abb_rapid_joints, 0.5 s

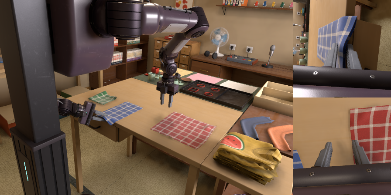R joints 91 15 -127 75 -53 7 -28, 539 -108 847, 5 0 -100, 0 -100 0, 41. L joints 11 46 -112 101 69 -10 -44, 270 95 787, 81 -41 -42, -45 0 -89, 18. Torso joints 799. Base. Camera -388 -655 1332, 74 55 -39, 61 -79 6
T_ROB_R: MoveAbsJ [90.6,15.3,-126.7,74.8,-53.1,6.8,-27.7], vmax, fine, tool0;
T_ROB_R: g_MoveTo 40.5;
T_ROB_L: MoveAbsJ [11.4,45.6,-111.5,100.5,69.0,-10.0,-43.6], vmax, fine, tool0;
T_ROB_L: g_MoveTo 18.0;
Set_torso [798.5];
Set_base [0.0,0.0,0.0];

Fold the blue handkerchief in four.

T_ROB_L: MoveAbsJ [10.7,45.5,-111.7,100.7,69.9,-9.3,-44.1], vmax, fine, tool0;
T_ROB_L: g_MoveTo 1.3;
Set_base [0.0,-0.1,0.0];
